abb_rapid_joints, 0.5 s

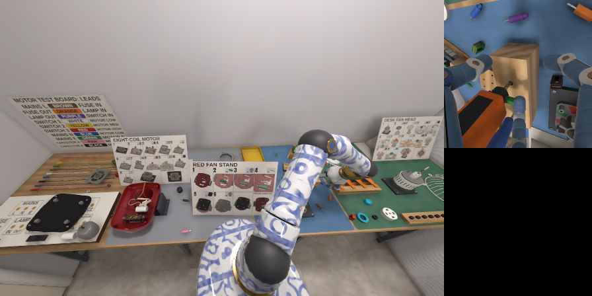R joints 44 58 -46 86 76 59 110, 316 -534 911, 40 -10 -91, -58 74 -34, 69, tips 0 -43 146, 37 21 146, -35 23 146. Torso joints 585. Base. Head -15 45. Camera 18 130 1611, 68 -18 -71, -26 -97 0
MoveAbsJ [44.4,58.4,-45.7,86.2,76.2,59.4,110.0], vmax, fine, tool0;
g_MoveTo 69.1;
Set_thumb [0.0,-42.7,146.3];
Set_index [37.0,21.3,146.5];
Set_middle [-35.3,23.2,146.3];
Set_torso [584.6];
Set_base [0.0,0.0,0.0];
Set_head [-15.1,45.1];

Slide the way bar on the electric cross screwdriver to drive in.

MoveAbsJ [43.2,59.6,-46.6,84.6,77.1,59.8,111.6], vmax, fine, tool0;
g_MoveTo 69.8;
Set_thumb [0.0,-42.5,146.3];
Set_index [37.3,21.5,146.5];
Set_middle [-36.9,20.9,146.6];
Set_head [-14.9,45.0];
